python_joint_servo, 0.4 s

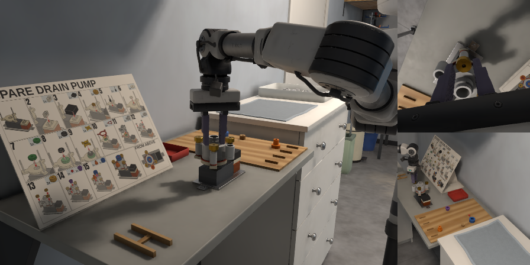R joints -76 109 76 125 67 91 11, 604 63 131, 0 1 -100, 88 47 0, 28. Torso joints 614. Base. Camera 419 858 363, 26 -93 -26, -96 -27 1
arm.servo_j([-1.334, 1.897, 1.322, 2.181, 1.169, 1.585, 0.192])
arm.gripper.move(0.028)
torso.move(0.614)
base.move(0.000, 0.000, 0.000)

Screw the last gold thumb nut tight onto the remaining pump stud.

arm.servo_j([-1.339, 1.908, 1.327, 2.182, 1.163, 1.572, -0.792])
